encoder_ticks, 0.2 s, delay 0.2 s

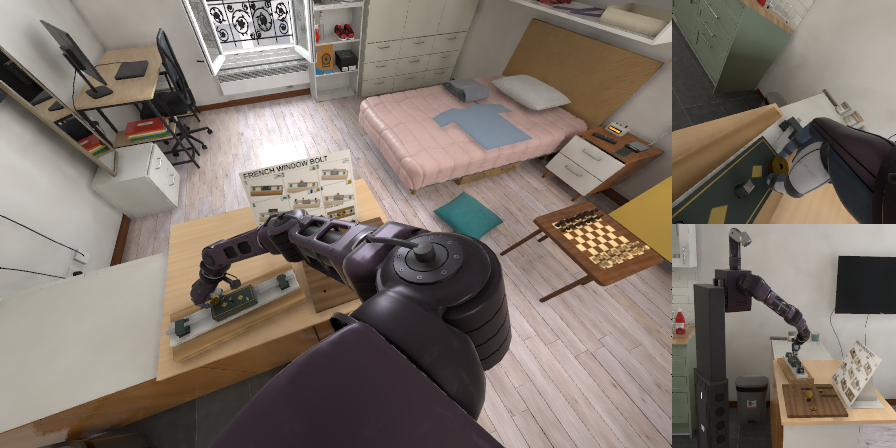R joints 54 8 -92 44 108 -37 -66, 508 45 112, 0 0 -100, 16 99 0, 11, tips 13 22 105, 13 56 106, 5 36 62, -9 34 55, -18 33 50. Torso joints 919. Base. Head -48 55. Camera 100 -55 810, 38 -43 -82, -74 -67 0
2665,2143,1004,2544,3272,1627,1296,11,13,22,105,13,56,106,5,36,62,-9,34,55,-18,33,50,919,0,0,2048,1503,2673

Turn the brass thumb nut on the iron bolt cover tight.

2697,2183,892,2665,3135,1777,1649,0,14,44,97,16,33,97,5,36,59,-9,34,53,-17,33,48,919,0,0,2048,1503,2673
